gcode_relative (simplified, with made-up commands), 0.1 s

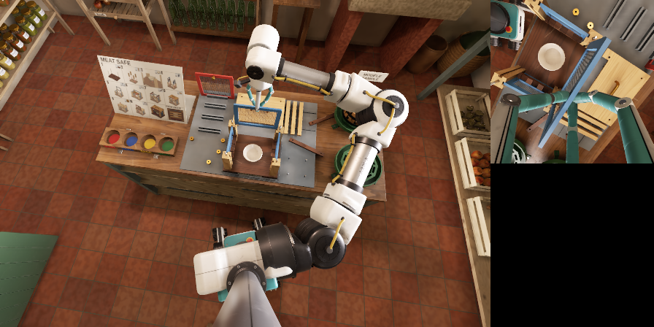R 560 -176 324, 1 0 -100, 94 -34 1, 1, tips 0 -11 199, 3 3 199, -4 3 199. Base. Camera 55 -19 1072, 35 -7 -93, -21 -98 0

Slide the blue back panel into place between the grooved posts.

G91 G1 X0.1 Y0.0 Z-2.2 A0.0 B0.0 C0.0 S23.7
